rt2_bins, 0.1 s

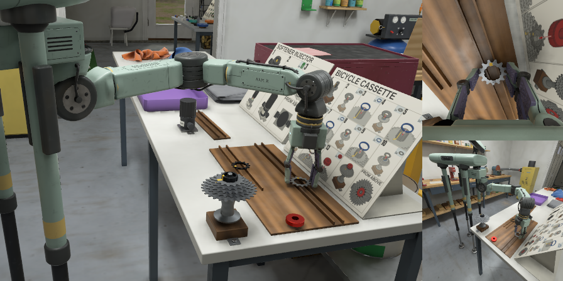R 653 -403 833, 0 0 -100, 66 -75 0, 54. Base. Camera -237 -908 1322, 68 63 -37, 70 -72 5

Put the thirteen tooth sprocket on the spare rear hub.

0 128 128 133 128 128 128 156 128 128 128
